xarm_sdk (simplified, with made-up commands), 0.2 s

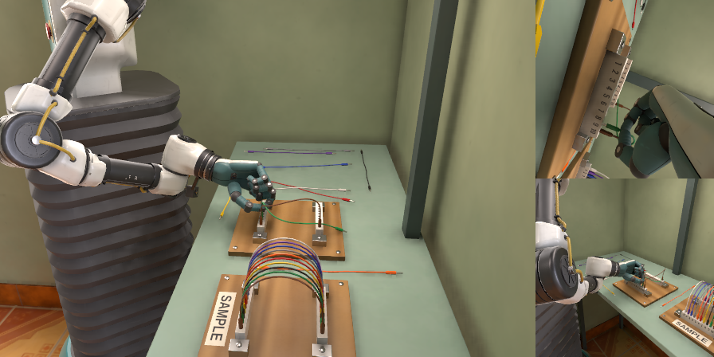R 194 -449 58, 0 -93 -36, 100 1 0, 0, tips 18 41 106, 19 50 108, 7 44 72, -10 40 64, -21 39 58. Base. Camera -186 -1141 513, 44 78 -44, 87 -49 -1
arm.set_servo_cartesian([193.9, -448.6, 57.6, -179.6, 68.7, 90.7])
arm.set_gripper_position(0)
arm.move_thumb(17.6, 40.8, 106.3)
arm.move_index(19.3, 49.9, 108.0)
arm.move_middle(6.6, 44.0, 71.6)
arm.move_ring(-9.6, 40.2, 63.6)
arm.move_little(-21.1, 39.4, 57.6)
base.move(0.0, 0.0, 0.0)

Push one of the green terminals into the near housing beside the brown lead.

arm.set_servo_cartesian([194.0, -448.6, 57.5, -179.6, 68.7, 90.7])
arm.move_thumb(21.7, 64.3, 87.2)
arm.move_index(24.9, 28.2, 88.0)
arm.move_middle(6.6, 44.0, 68.7)
arm.move_ring(-9.6, 40.2, 60.6)
arm.move_little(-21.0, 39.4, 55.9)
base.move(0.0, 0.1, 0.0)
